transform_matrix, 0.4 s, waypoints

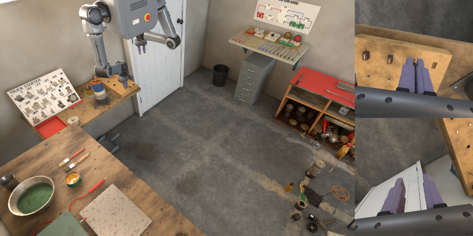R 250 -264 276, 0 0 -100, 34 94 0, 35. L 196 13 73, 0 0 -100, 1 100 0, 7. Base. Camera -1151 902 1266, 45 -54 -72, -76 -65 1
right matrix: -0.940 0.341 0.004 0.250 0.341 0.940 0.000 -0.264 -0.004 0.001 -1.000 0.276; gripper: 0.035
left matrix: -1.000 0.010 0.001 0.196 0.010 1.000 -0.001 0.013 -0.001 -0.001 -1.000 0.073; gripper: 0.007
base: 0.000 0.000 0.000

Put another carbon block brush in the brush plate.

left matrix: -0.993 -0.122 0.003 0.204 -0.122 0.993 -0.004 0.038 -0.002 -0.004 -1.000 0.136; gripper: 0.000
